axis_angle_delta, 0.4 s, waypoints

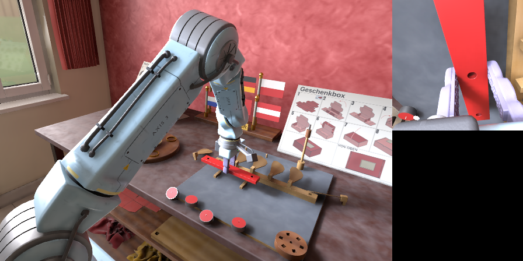R 590 -20 62, 0 0 -100, 100 -2 0, 31. Base. Camera -16 -336 500, 74 54 -41, 60 -80 3

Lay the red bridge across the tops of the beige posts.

position: 0.7 12.5 5.8; rotation: 0.00 0.00 -1.00 24.7; gripper: 0.0
base: 0.0 0.0 0.0
